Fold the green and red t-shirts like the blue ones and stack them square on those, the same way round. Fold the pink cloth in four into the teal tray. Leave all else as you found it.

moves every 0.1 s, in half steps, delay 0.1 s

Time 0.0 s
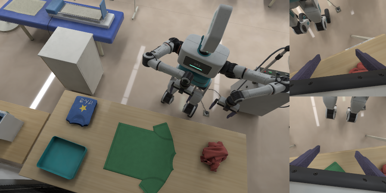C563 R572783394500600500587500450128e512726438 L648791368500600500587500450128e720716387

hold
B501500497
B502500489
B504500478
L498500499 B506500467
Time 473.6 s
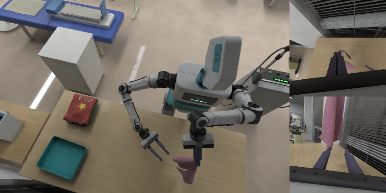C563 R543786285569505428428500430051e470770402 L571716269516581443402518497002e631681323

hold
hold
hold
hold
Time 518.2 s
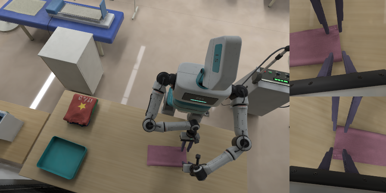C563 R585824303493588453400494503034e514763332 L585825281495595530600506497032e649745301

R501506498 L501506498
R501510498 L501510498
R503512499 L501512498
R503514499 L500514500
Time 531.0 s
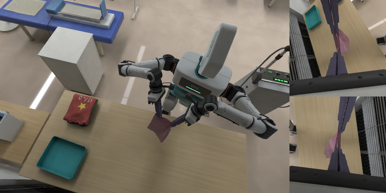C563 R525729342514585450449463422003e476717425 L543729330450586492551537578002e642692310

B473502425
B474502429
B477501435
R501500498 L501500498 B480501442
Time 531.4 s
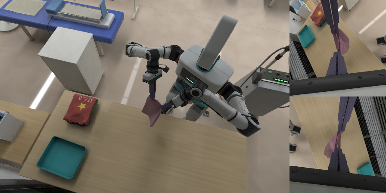C563 R517729371502585448433462436003e488717462 L532729355449586503567537564002e624692313

B483501451
L501500496 B486501461
R501500498 B490500471
B494500482
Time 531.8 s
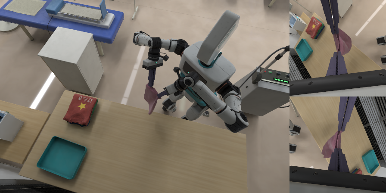C563 R516729391494585448424462446003e498717481 L528729373450586511576537554002e615692316

R499502497 B498500492
L501502496 B500500493
R501500496 B501500485
B502500473
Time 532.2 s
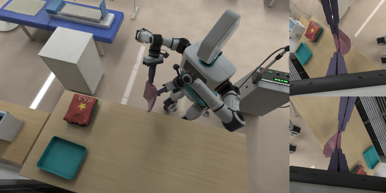C563 R515729393493586449423463448003e500717485 L527729375450586512577537552002e612692316

R499500504 L499500504 B504500462
L497500503 B504500452
B505499444
B505499437
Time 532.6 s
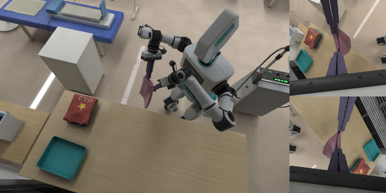C563 R509729406487586450417463458003e506717500 L519729386452586518583537542002e593692318

B506500430
R499500502 L499500502 B506500426
B507500423
B507499422
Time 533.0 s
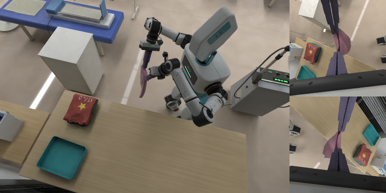C563 R504729429476585454410463477003e522717523 L508729408457586528590537523002e566692325

B507499421
B506499423
B506500427
B506500432
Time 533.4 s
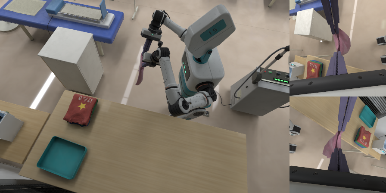C563 R503729455466585461407463499003e542717542 L503729434465586537593537501002e540692340

B506500437
B505500445
B504500454
B503500463
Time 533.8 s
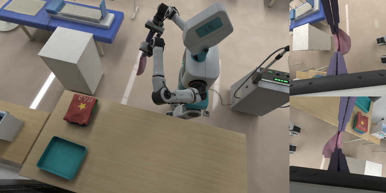C563 R507729475459585467409463516003e560717552 L503729454472586543592537484002e523692353

L501500496 B502500473
R499500497 B501500485
L499498497 B501500495
B504500500
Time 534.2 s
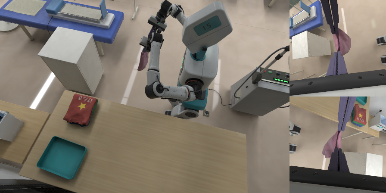C563 R509729482457585470410463522003e566717555 L504729461475586545590537478002e518692358

B511500501
B518500500
B524500500
L498502499 B530500500
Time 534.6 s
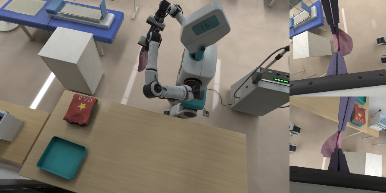C563 R502729483457585471410462522003e559717556 L497729462475586545590537478002e512692359

B536500500
B542500500
B547500500
B552500500
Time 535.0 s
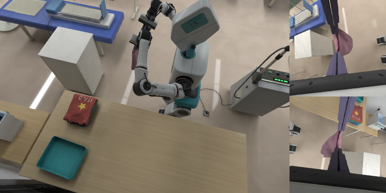C563 R488729487457585471410462522003e541717560 L482729465475586545590537478002e494692363

B556500500
B560500500
B564500500
B567500501
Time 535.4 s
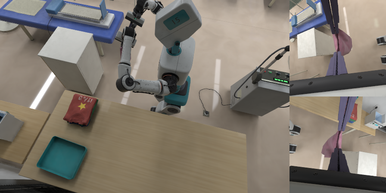C563 R463729492457585471410462522003e516717566 L458729471475586545590537478002e469692370

B569500501
B570500500
B572500500
B573500500
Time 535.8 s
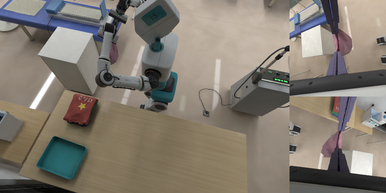C563 R433729500457585470410463522003e486717574 L428729478475586545590537478002e439692377

B572500501
B571500501
B570500500
B569500500
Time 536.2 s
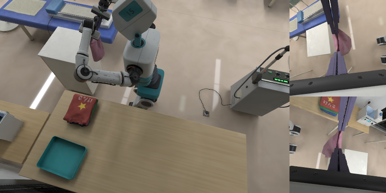C563 R403729507457585470410463522003e455717581 L397729486475586545590537479002e408692384

B567500500
B563500500
B559500500
B555500501
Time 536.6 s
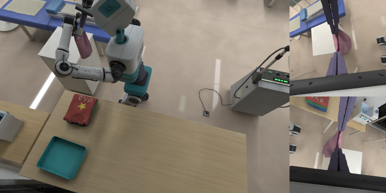C563 R374729514458586470410463522003e428717587 L369729492475586545590537479002e381692391

B551500501
B547500500
B541500500
B535500500
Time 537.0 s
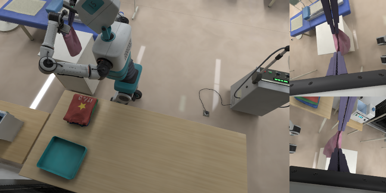C563 R353729518458586470410463522003e407717592 L348729497475586545590537479002e361692395

B529500500
B523500500
B516500500
B510500500
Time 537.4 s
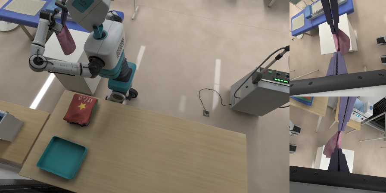C563 R341729521458586470410463521003e397717595 L336729500475586545590537479002e351692398

B504500501
B501500504
B501500510
B504500517
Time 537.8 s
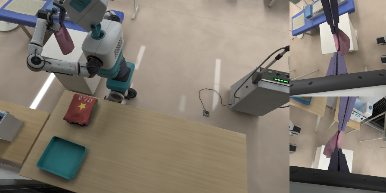C563 R339729520458585470410462520003e394717594 L334729499475586544591537480002e351692397

B506500524
R496500499 B507500531
B508500538
L501500498 B509500544
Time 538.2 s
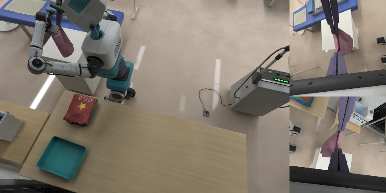C563 R333729513460585467408463514003e380717590 L330729492471586542592537487002e355692389

B510501549
B511501554
R501500498 B513501560
R501500498 B514501565
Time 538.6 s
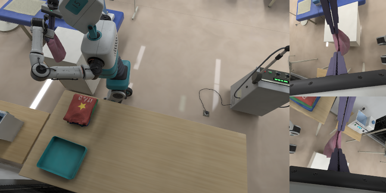C563 R324729496466585461407463499003e357717579 L324729475465586538593537501002e365692377

L499500497 B514501569
R501500498500498500500 B515501572
B516501575
B516501578
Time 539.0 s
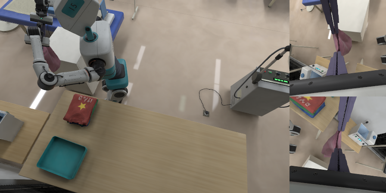C563 R315729471475585454410463479003e329717559 L320729450458586529590537521002e381692363

B516501581
L502500501500498500500 B517501583
B518501584
L500500500 B518501584
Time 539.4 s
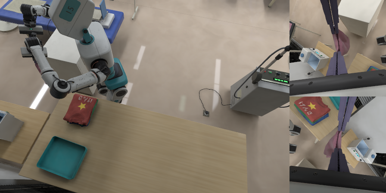C563 R312729441488585450418463457003e304717529 L322729422452586518582537543002e403692353

B517502583
B517502583
B517501582
B517501580
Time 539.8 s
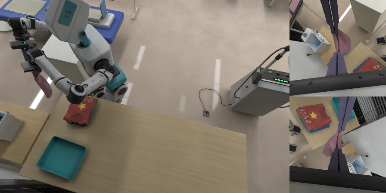C563 R316729410501586448431463438003e286717494 L331729394449586505569537562002e427692348

B516501578
B516501575
B515501572
B514501568
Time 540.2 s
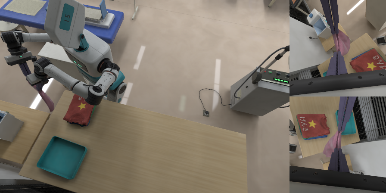C563 R329729381514586450450463422003e278717459 L347729369449586492550537578002e448692349

B513501563
B512501558
B511500554
B510500548
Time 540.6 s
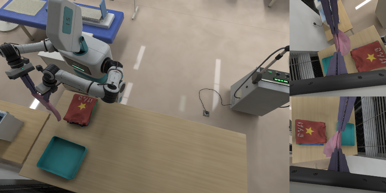C563 R340729365522586453463463415003e278717430 L360729356451586484537537585002e465692353

R497500501 B509500542
B507501536
B506500529
B505500522
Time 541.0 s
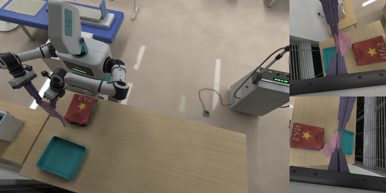C563 R350729354528585456474463411003e281717413 L371729348454586478526537589002e475692358

L497500501 B503500516
R497500501 L496500500 B502500509
hold
hold
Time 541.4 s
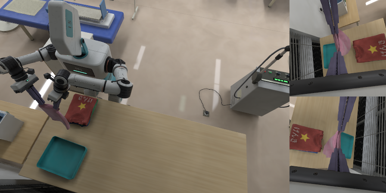C563 R354729351529585457477463410003e281717408 L375729345455586476522537590002e477692359

L500500500
hold
hold
hold
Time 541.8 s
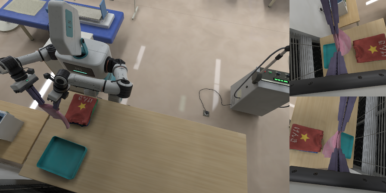C563 R354729351529585457477463410003e281717409 L375729345455586476522537590002e477692359

hold
hold
hold
hold
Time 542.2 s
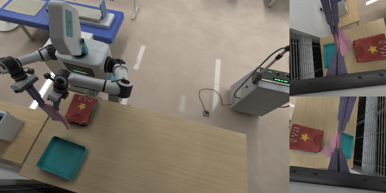C563 R354729351529585457477463410003e281717408 L375729345455586476522537590002e477692359

hold
hold
hold
hold
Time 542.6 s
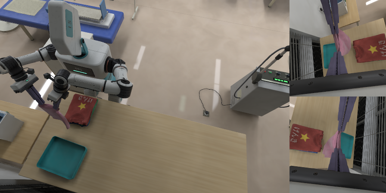C563 R354729351529585457477463410003e281717408 L375729345455586476522537590002e477692359

hold
hold
hold
hold
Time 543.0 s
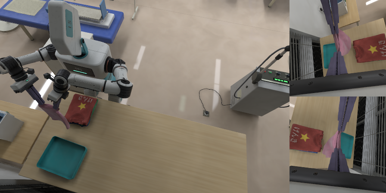C563 R354729351529585457477463410003e281717408 L375729345455586476522537590002e477692359

hold
hold
hold
hold
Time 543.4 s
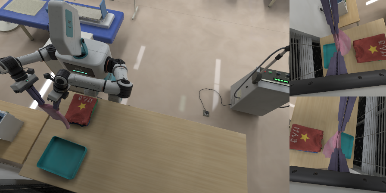C563 R354729351529585457477463410003e281717408 L375729345455586476522537590002e477692359

hold
hold
hold
hold
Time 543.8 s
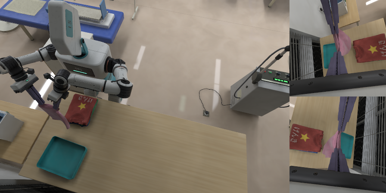C563 R354729351529585457477463410003e281717408 L375729345455586476522537590002e477692359

R506506490 L507506488
R514512475 L514512475
R523522462497502501500 L521520461497502501500
R525526456497504501500 L527526452497504501500
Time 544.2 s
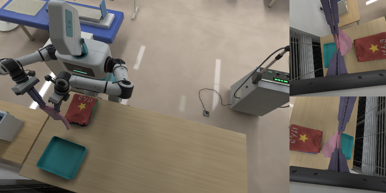C563 R356732346529585457477462410003e283718405 L377732340455586475523538590002e480695358

R525530456497504501500 L525530452497504501500
R523532457496504500500 L522532455
R519532462 L518532460496502499500
R513532466498502499500 L513532466
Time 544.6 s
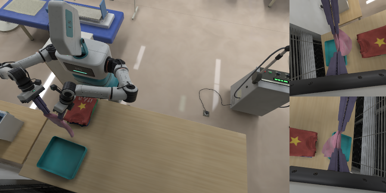C563 R362738337527585454475460412003e287720400 L382739331454585475525539588002e485701356

R507534471497504501500 L507534471497502501500
R502536477 L502536477497504501500
R498540482496500500500 L498540482497502501500
R495544485 L497544486497500501500
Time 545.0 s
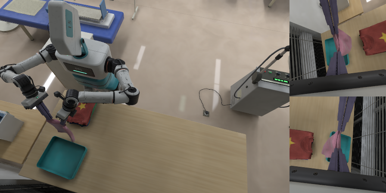C563 R362747332526584452473459413003e288725399 L383747325453584475527541587002e487706355

R494546487497500501500 L496546488496500500500
R495546490497500501500 L496544488
R496540488497500501500 L497538486497500501500e501514496
R494530483497500501500 L495532485497500501500e501508498
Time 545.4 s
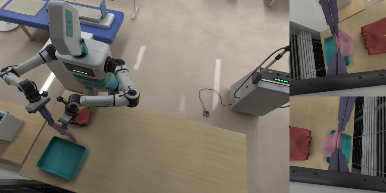C563 R361756329526583451473457414003e286730400 L382756323452584473527543586002e487710354

R492522477496500500500 L493522478495498502500
R492516471495500502500 L490514470495498502500
R488510465495500502500 L488512463496500500500
R487508461495500502500 L488510459495500502500
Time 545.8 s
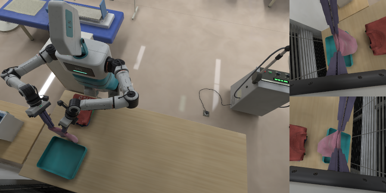C563 R359760323525582448474454415003e287732400 L380760317452582470526546585002e485712353

R488510459493500502500 L488508459495500502500
R489510462493500502500 L489510462493500502500
R486510463493500502500 L488510463493500502500
R488510463493500502500 L488510463493500502500
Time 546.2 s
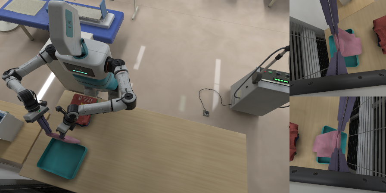C563 R357762314524580445475450417003e288734399 L377762308451580467526550583002e483714351

R488512463495500502500 L488512463493500502500
R490514464495500502500 L490514464492498503500
R490516464493500502500 L490514464
R488516463493502502500 L488516463495500502500
